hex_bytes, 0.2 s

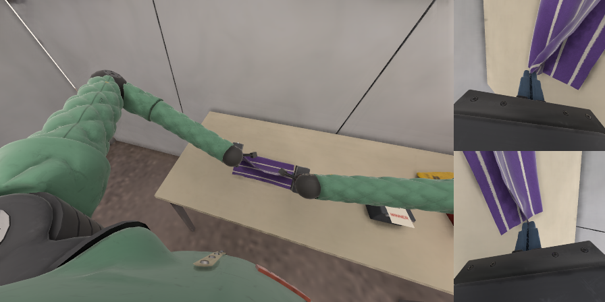R 327 637 390, 20 73 65, 22 -68 70, 2. L 61 625 519, 20 73 65, -21 68 -70, 2. Base. Head 17 49. Camera 717, 0 76 65, 100 0 0

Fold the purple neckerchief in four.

7FD8178057F07FC7FDF997FE7CE8257FD8067FAF8D800800800800800
